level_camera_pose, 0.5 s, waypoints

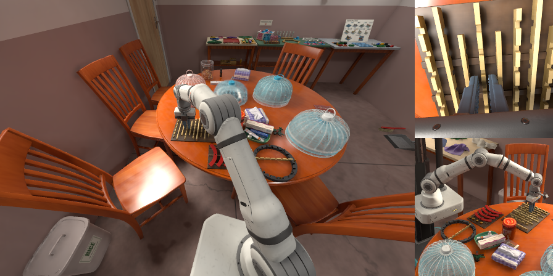R -124 565 628, 0 100 -1, 100 0 -5, 13. Camera 597, 0 73 68, 100 0 0
R469641407500600499600500495013

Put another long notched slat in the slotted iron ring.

R469642407500600500600500495000
